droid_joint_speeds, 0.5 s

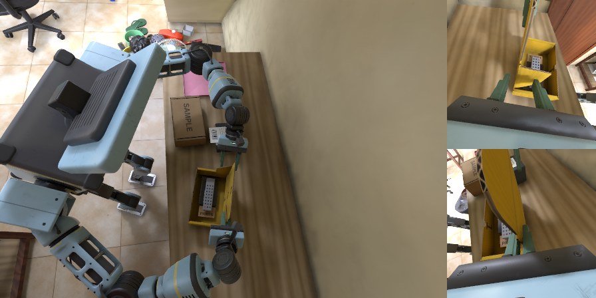R joints 101 34 -57 75 110 -83 -61, 597 -126 148, -9 73 -67, 99 13 1, 7. L joints 114 41 -80 96 111 -54 -37, 565 63 154, 10 -73 -67, -99 -11 -4, 46. Torso joints 360. Base. Camera 501 -233 1022, 3 38 -92, 97 22 12

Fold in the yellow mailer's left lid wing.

[0.00, 0.00, 0.00, 0.00, 0.00, 0.00, 0.00, 0.99, 0.01, -0.18, 0.00, -0.14, -0.05, 0.00, 0.05, 0.80, 0.000, 0.000, 0.000, 0.000]
